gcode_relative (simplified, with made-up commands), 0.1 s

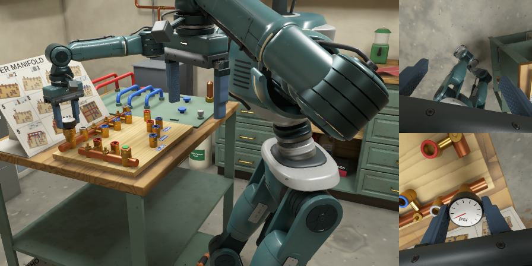R 613 -210 970, 0 0 -100, 70 71 0, 49. L 270 309 1186, 0 1 -100, 58 -82 0, 110. Base. Camera 340 953 1399, -11 -92 -39, -99 12 0

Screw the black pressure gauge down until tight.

T1 G91 G1 X-0.6 Y-0.2 Z-0.1 A0.0 B0.0 C-11.5 S46.2
